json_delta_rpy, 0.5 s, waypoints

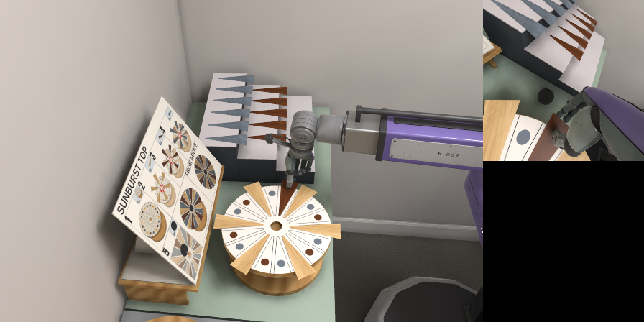R 617 -95 136, 12 41 -90, -7 -90 -42, 23, tips 15 28 122, 24 66 123, 6 66 123, -9 31 78, -18 32 70. Base. Camera 602 826 1109, 12 -71 -69, -99 -13 -4

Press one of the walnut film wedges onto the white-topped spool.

{"arm": {"position": {"x": 1.7, "y": 5.7, "z": 50.5}, "rotation": {"roll": -0.1, "pitch": 0.8, "yaw": -0.4}, "thumb": {"thumb_x": -0.1, "thumb_y": 0.3, "thumb_z": -0.2}, "index": {"index_x": -0.7, "index_y": 0.8, "index_z": -0.5}, "middle": {"middle_x": 0.1, "middle_y": 0.7, "middle_z": 0.2}, "ring": {"ring_x": 0.2, "ring_y": 0.1, "ring_z": -1.4}, "little": {"little_x": 0.2, "little_y": 0.3, "little_z": -0.3}}, "base": {"forward": 0.1, "left": -0.6, "turn_left": 0.0}}
